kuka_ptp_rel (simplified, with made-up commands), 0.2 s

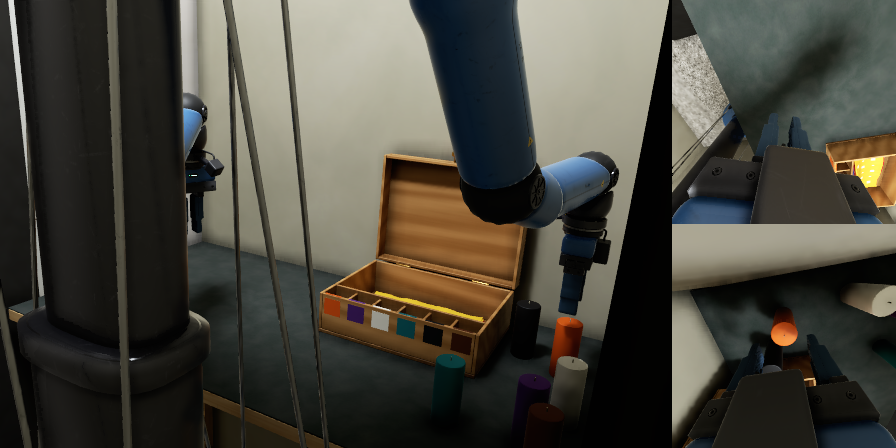R joints 13 24 69 0 -93 76, 568 -326 147, 0 0 -100, -100 -2 0, 63. L joints 29 -5 117 0 -112 38, 354 366 203, 0 0 -100, 92 -39 0, 18. Torso joints 844. Base. Camera -446 -421 527, 84 47 -27, 50 -86 4

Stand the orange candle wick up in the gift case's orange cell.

R: PTP_REL {A1 0.36, A2 0.30, A3 -1.99, A4 0.00, A5 1.68, A6 -0.35}
R: GRIP(60.4)
L: PTP_REL {A1 -0.05, A2 0.01, A3 0.00, A4 -0.02, A5 -0.01, A6 0.05}
